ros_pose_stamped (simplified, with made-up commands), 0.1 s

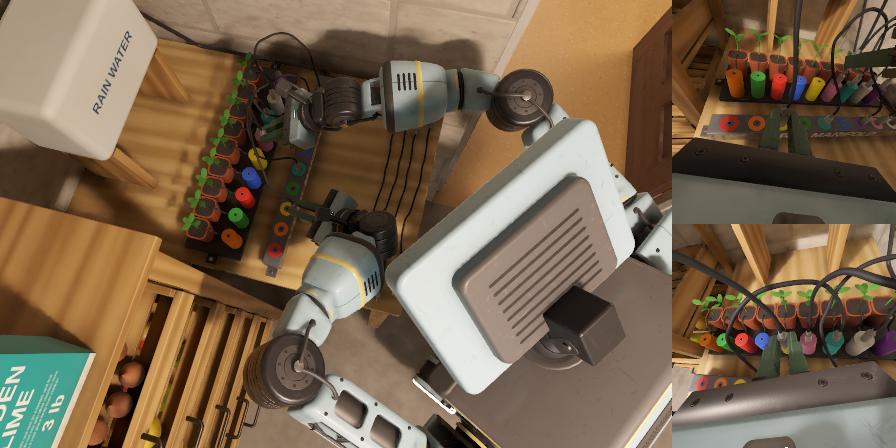R 760 8 152, 60 52 -61, 65 -76 -1, 12. L 608 80 115, 86 24 -45, 27 -96 -1, 12. Base. Camera 320 202 1030, 22 -16 -96, -73 -68 -5
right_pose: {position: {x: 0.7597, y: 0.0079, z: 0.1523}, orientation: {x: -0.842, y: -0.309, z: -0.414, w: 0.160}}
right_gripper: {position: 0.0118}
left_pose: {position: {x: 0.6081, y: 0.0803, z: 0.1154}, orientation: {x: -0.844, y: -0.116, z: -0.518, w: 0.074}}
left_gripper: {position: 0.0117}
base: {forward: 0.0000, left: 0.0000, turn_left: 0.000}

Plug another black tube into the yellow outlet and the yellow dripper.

right_pose: {position: {x: 0.7793, y: 0.0279, z: 0.1289}, orientation: {x: -0.837, y: -0.293, z: -0.436, w: 0.154}}
right_gripper: {position: 0.0003}
left_pose: {position: {x: 0.6335, y: 0.0876, z: 0.0930}, orientation: {x: -0.833, y: -0.128, z: -0.531, w: 0.087}}
left_gripper: {position: 0.0004}
